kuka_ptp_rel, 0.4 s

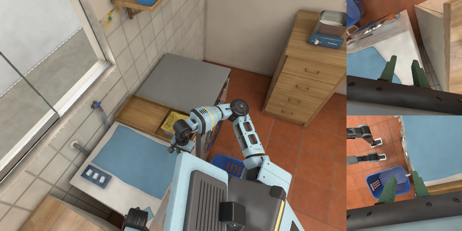R joints 142 53 -92 111 -65 90 -30, 458 -211 983, -5 21 -98, 100 1 -5, 35. L joints 147 41 -94 115 102 -85 42, 478 147 992, 21 -8 -98, 52 85 4, 34. Torso joints 325. Base. Camera 188 170 2023, 35 -46 -82, -87 -49 -10

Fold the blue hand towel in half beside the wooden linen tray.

R: PTP_REL {A1 -0.84, A2 0.72, A3 -0.78, A4 -0.08, A5 -3.10, A6 -0.06, A7 -2.34}
R: GRIP(38.7)
L: PTP_REL {A1 -2.65, A2 -4.01, A3 0.44, A4 -1.02, A5 -0.96, A6 4.33, A7 -11.25}
L: GRIP(37.0)
